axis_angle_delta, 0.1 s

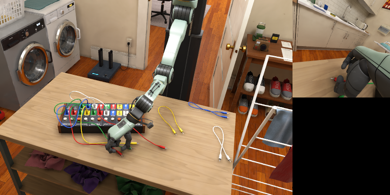R 887 -101 27, 20 0 -98, 68 -72 14, 13, tips 22 34 129, 23 79 131, 8 52 90, -13 48 80. Base. Camera 1662 220 993, -77 -20 -60, -30 95 6

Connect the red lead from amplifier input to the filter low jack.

position: -0.9 -1.0 0.4; rotation: -0.06 0.07 1.00 8.0; gripper: 1.2; thumb: 0.0 0.0 0.0; index: 0.0 0.0 0.0; middle: 0.0 0.0 0.1; ring: 0.0 0.0 0.0
base: 0.0 0.0 0.0
